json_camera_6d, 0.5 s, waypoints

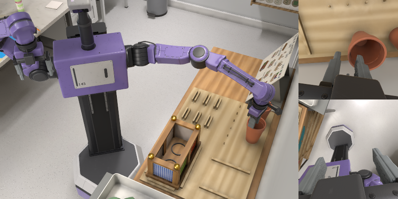R -419 -98 1295, 2 70 72, -98 16 -13, 94. L 497 112 1659, 0 70 72, 68 -53 51, 30. Base. Camera 1454, -1 -70 -72
{"right": {"position": [-0.419, -0.098, 1.295], "rotation": [0.207, 0.698, -0.685, -0.978, 0.159, -0.133], "gripper": 0.094}, "left": {"position": [0.497, 0.112, 1.659], "rotation": [-0.738, -0.483, 0.472, 0.675, -0.531, 0.512], "gripper": 0.030}, "base": [0.000, 0.000, 0.000]}

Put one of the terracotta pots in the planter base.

{"right": {"position": [-0.420, -0.098, 1.296], "rotation": [0.207, 0.698, -0.686, -0.978, 0.159, -0.133], "gripper": 0.094}, "left": {"position": [0.501, 0.143, 1.694], "rotation": [-0.745, -0.470, 0.473, 0.667, -0.544, 0.509], "gripper": 0.030}, "base": [0.000, 0.000, 0.000]}
